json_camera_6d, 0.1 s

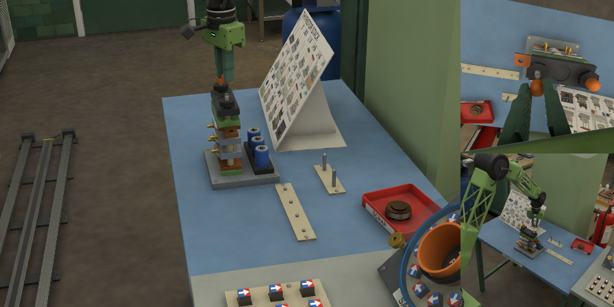R -11 -166 1471, 5 89 46, -54 -36 76, 19. Base. Camera 793, -5 -89 -46
{"arm": {"position": [-0.011, -0.166, 1.471], "rotation": [-0.839, 0.291, -0.460, -0.541, -0.361, 0.759], "gripper": 0.019}, "base": [0.000, 0.000, 0.000]}

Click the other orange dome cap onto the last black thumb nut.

{"arm": {"position": [-0.008, -0.143, 1.484], "rotation": [-0.839, 0.290, -0.460, -0.541, -0.361, 0.759], "gripper": 0.000}, "base": [0.000, 0.000, 0.000]}
